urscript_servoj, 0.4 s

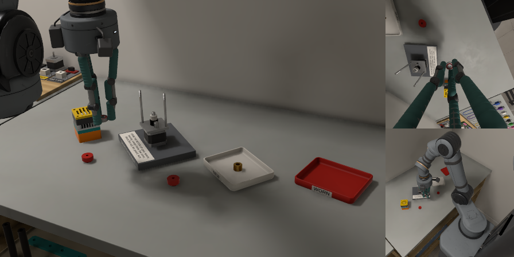R joints 26 -38 18 132 -10 36 -92, 464 -17 128, 0 -1 -100, -99 -10 0, 20. Torso joints 816. Base. Camera -217 -584 535, 78 42 -46, 46 -89 -3
servoj([0.4517, -0.6566, 0.3080, 2.3018, -0.1793, 0.6216, -1.6084])
rq_move(216)
set_torso([0.816])
set_base([0.000, 0.000, 0.0000])

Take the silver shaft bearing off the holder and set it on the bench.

servoj([0.5586, -0.8526, 0.6368, 2.3973, -0.0585, 0.1306, -1.3875])
rq_move(235)
set_torso([0.817])
